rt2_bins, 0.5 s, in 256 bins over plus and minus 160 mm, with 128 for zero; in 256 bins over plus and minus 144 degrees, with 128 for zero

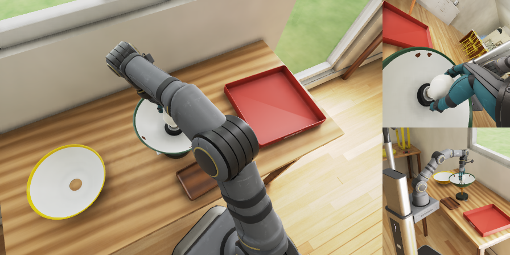R 457 -113 207, 0 0 -100, -94 -34 0, 68, tips 12 -1 104, 20 80 105, 5 80 105. Base. Camera 180 107 797, 32 -34 -88, -71 -70 1

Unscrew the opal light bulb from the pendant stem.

0 128 128 129 128 128 151 131 129 138 128 127 121 128 128 122 127 128 128 128
